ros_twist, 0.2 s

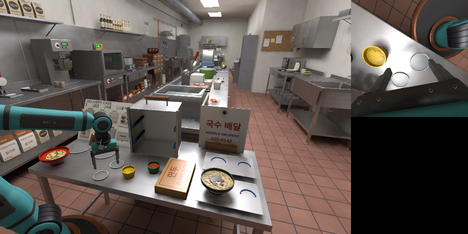R 237 -253 84, -3 0 -100, -52 86 2, 96. Base. Camera -495 -644 634, 93 6 -36, 6 -100 1

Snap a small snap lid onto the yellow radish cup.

twist: {linear: {x: -0.001, y: 0.112, z: -0.052}, angular: {x: -0.04, y: -0.07, z: -0.08}}
gripper: {position: 0.096}
cmd_vel: {linear: {x: 0.000, y: 0.000}, angular: {z: 0.00}}
